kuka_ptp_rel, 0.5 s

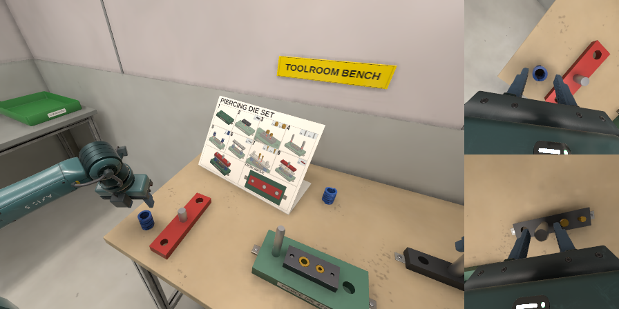R joints 58 78 -63 102 -109 72 40, 471 -450 963, 31 -9 -95, -26 -97 0, 47. L joints 29 66 -32 117 -123 86 49, 444 357 951, 32 7 -95, 22 -98 0, 51. Torso joints 443. Base. Camera 115 19 1389, 80 18 -57, 22 -98 0

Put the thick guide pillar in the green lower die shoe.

R: PTP_REL {A1 -0.03, A2 0.00, A3 0.01, A4 -0.18, A5 0.05, A6 -0.09, A7 -0.18}
R: GRIP(1.1)
